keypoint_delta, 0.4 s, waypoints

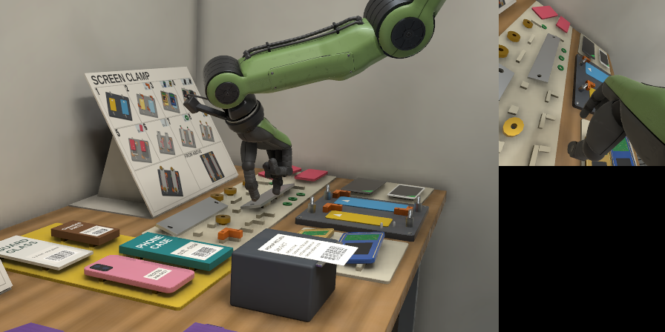R 39 265 1078, 9 99 -5, 66 -2 75, 26, tips 15 18 124, 15 76 126, 6 44 74, -10 40 66. Base. Camera 345, 1 20 98, 100 -4 0

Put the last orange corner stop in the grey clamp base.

R500500500497500497503500503t500501500i500500500m500500500r500500500 B500500593
